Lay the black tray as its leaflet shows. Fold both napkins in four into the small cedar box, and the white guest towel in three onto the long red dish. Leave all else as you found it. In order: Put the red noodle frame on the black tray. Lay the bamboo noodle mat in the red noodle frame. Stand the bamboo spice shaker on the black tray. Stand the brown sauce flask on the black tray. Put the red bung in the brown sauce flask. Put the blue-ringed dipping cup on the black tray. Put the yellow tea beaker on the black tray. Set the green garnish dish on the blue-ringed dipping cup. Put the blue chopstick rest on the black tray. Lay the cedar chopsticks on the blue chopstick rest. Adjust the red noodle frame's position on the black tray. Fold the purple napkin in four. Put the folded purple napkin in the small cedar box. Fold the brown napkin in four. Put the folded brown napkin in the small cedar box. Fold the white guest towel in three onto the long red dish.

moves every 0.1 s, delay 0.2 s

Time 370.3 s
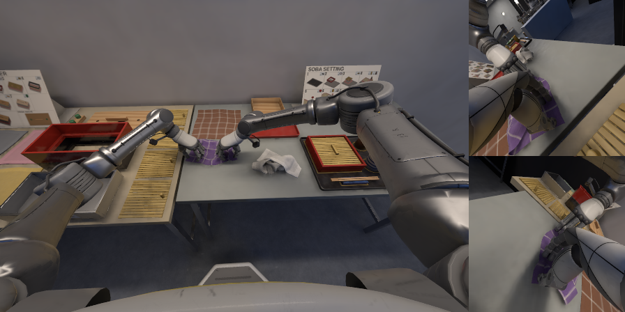C551 R491656372500600507401501488037t514524634i525577635m507577635r489577631e577560331 L446656371501600504402500520037t514476634i525423635m507423635r489422631e389599297 E497550

R501504499 L501503499
R501504499500500500500
hold
Ri500501501
Lt500499500
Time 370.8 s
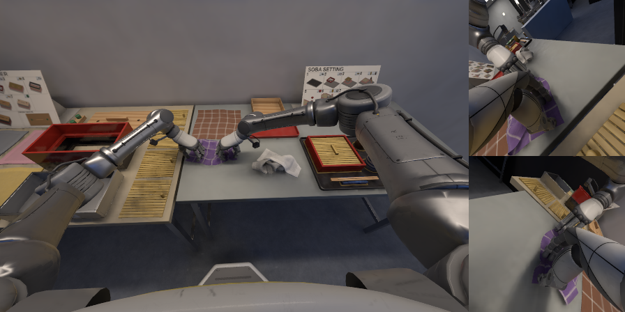C551 R491656373499600507401500488036t514524634i525576635m507577635r489577631e577561332 L446656372501600504402500520037t514476634i525423635m507423635r489422631e389599298 E497550

Ri500502501
hold
Rt501503500i500497500m500497500r500497500 L500502499t501495500i500502501m500503501r500503500
R501503499t501507500i500494500m500494500r500493500 Lt501492500i500506500m500506500r500506500
Rt502510500i500490500m500491500r500490500 Lt502490500i500509500m500509500r500509500
Rt502511500i500488500m500490500r500490500 Lt502490500i500511500m500510500r500510500
R502502499t501505500i500493500m500496500r500496500 Lt501493500i500508500
Rt501511497i499493498m500497499r500495500 Lt501488496i499506498m500504498r500505500
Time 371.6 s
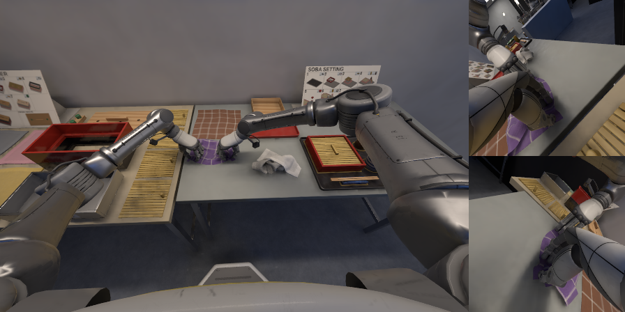C551 R490656373498600507401499488021t516532634i525570636m507569635r489569631e577561332 L446656372501600504402500519022t515468635i525430635m507430635r489430631e389599298 E497550

Rt502522492i498486495m499493498r500495500 L500502499t502478492i498514495m500507497r500506500
Rt503527488i498481493m499491497 Lt503472487i497518493m499509496
Rt501519491 Lt502480490i498516494
Rt500514493m500496498r500498500 Lt501482491
Rt500513494i497482493r500498500 Lt501483492
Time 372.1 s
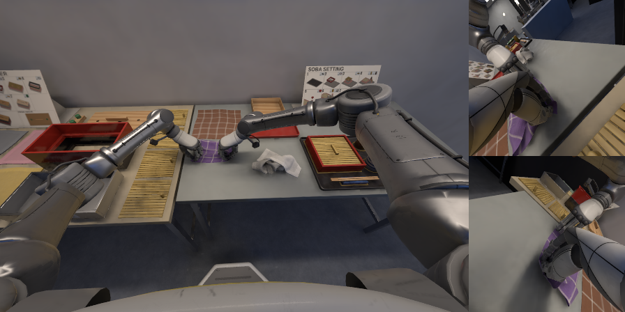C551 R490656373499600507401500488000t519552629i525565635m506558633r489561631e577561331 L447656371501600503402501520000t519451630i524436635m506438634r489440631e389599298 E497550

R502503498t500512494m500497499r500498500 Lt501482492
Rt500512495i496481493r500498500 Lt501482492i498517494r500501500
Rt500511495 L499502499t501482492
Rt500511495i496482493m500498500 Lt501482491m500508497
Rt500509496i497483494r500499500 Lt501482491r500501500
Rt499507497i497484494m500499500 Lt501483492
Rt499505498i498485495r500499500 Lt501485493i497516494m500507497
R501502499500500499500t499504498i498486495r500499500 L499502498500499501500t500488495i498514495m500506498r500501500
R500501499t499504499i498487496m500500501 L500501498t500490496i498513496
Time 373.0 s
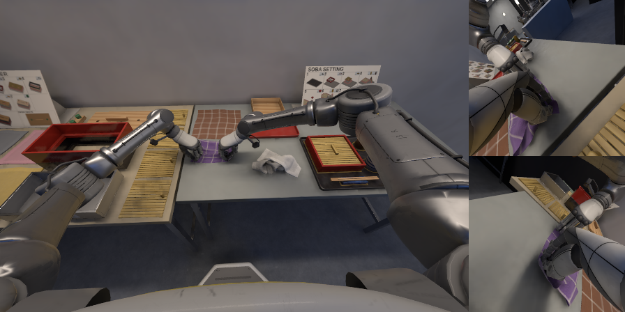C551 R490656373499600507401500488000t519553629i525564636m506556633r489557631e577561332 L447656372501600504402501519000t519451631i525436635m506438634r489441631e389599298 E497550

R499497498500501499500t499503500i498491497r500499500 L501499497500498501500t500491496i499512496m500505498
R499493497500502499500t497487505i500501500m501504502 L502497497500497501500t500491496
R499493498t498491505i500497500m501500502r500496500 L502497497t500491497i499511497
R500496498t499494503i500495500m500498501r500496500 L501497498500499500500t500492497i498510497m500504499
Rt500502501m500495500 Lt500492497
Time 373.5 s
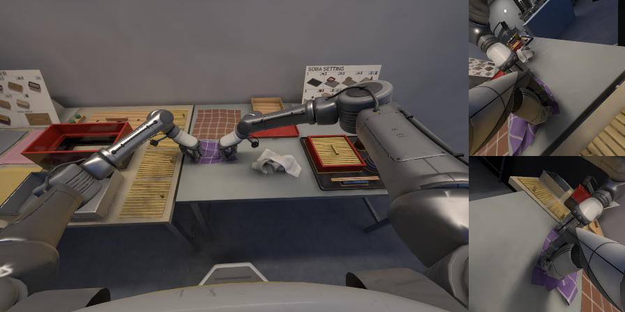C551 R490655372500600506401501490000t519551631i525561635m506557634r489556631e577559331 L447656371500600503401500516000t518452631i525437635m506439635r489442631e388599297 E497550

Rt501505500i500495500m500495500 Lt500491497r500501500
Ri500495499m500496500 Lt500491497m500504498
Rt501505499i499497499m500498499 Lt500491497m500504498
Rt501511496i498494498m499496498 Lt500491496r500501500
Rt502518493i497491496m499495497 Lt500491496
